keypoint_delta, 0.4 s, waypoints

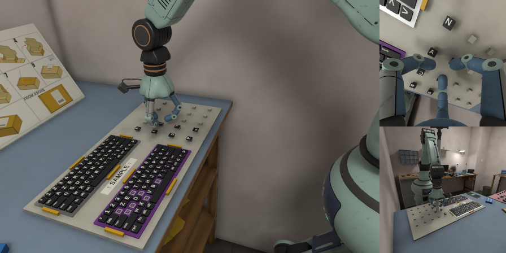R -97 398 684, -1 100 -1, 33 1 94, 26, tips 0 -21 133, 18 11 133, -18 11 133. Base. Camera 435, -1 52 85, 100 2 0

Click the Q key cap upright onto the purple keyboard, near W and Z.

R499520523497500499500499507t500500500i500500500m500500500 B500500500
